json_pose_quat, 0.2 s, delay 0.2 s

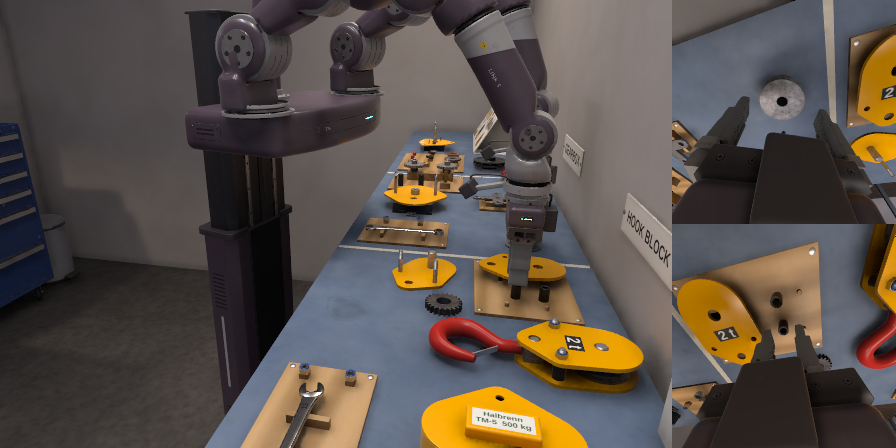R 521 -123 952, 1 0 -100, 24 -97 0, 31. L 486 128 961, 1 0 -100, -18 -98 0, 94. Base. Camera 636 -892 1301, -48 81 -34, 86 50 -2
{"right": {"position": [0.521, -0.123, 0.952], "rotation": [0.000, 0.993, 0.121, 0.003], "gripper": 0.031}, "left": {"position": [0.486, 0.128, 0.961], "rotation": [0.000, 0.996, -0.088, 0.005], "gripper": 0.094}, "base": [0.000, 0.000, 0.000]}

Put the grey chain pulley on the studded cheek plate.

{"right": {"position": [0.521, -0.122, 0.927], "rotation": [-0.003, 0.993, 0.117, 0.002]}, "left": {"position": [0.487, 0.128, 0.961]}}
